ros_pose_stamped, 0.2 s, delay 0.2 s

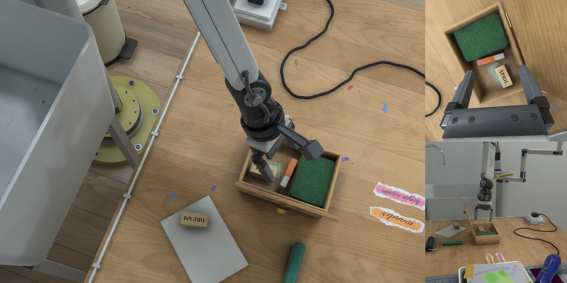R 609 262 847, 42 20 -88, 48 -88 3, 68. Camera 791 47 1600, -33 15 -93, 43 91 0
pose: {position: {x: 0.6094, y: 0.2617, z: 0.8474}, orientation: {x: -0.940, y: -0.242, z: -0.238, w: 0.046}}
gripper: {position: 0.0676}

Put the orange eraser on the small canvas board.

pose: {position: {x: 0.6118, y: 0.2689, z: 0.8274}, orientation: {x: -0.892, y: -0.351, z: -0.267, w: 0.104}}
gripper: {position: 0.0680}
